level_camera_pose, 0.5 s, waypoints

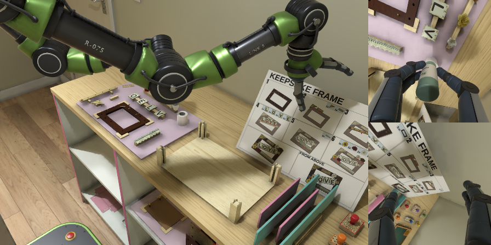R 384 443 757, 69 71 16, 69 -71 16, 126, tips 0 -75 146, 12 74 147, -12 74 147. L -29 647 1027, 1 100 1, 52 -1 85, 19, tips 0 20 145, 12 -16 146, -12 -17 146. Base. Camera 769, 0 60 80, 100 -1 0
R596611439569571516569429516126t500500500i500500500m500500500 L493662507501600501552499585019t500500500i500500500m500500500 B500500500

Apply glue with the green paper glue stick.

L462661515500600500536500593004t500476489i500519492m500521491
